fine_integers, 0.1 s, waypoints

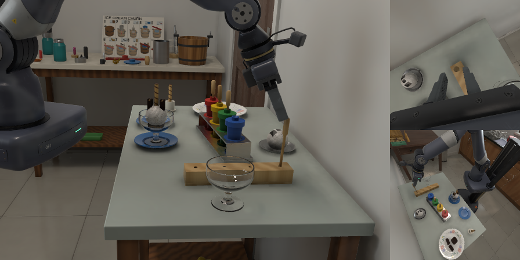R 668 97 162, 42 9 -90, 16 -99 -2, 34. Camera 702 -731 395, -25 91 -33, 96 27 4
66821,9661,16222,-30009,-2347,-6802,3401

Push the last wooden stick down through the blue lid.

68604,9830,13026,-29852,-2277,-6773,2801
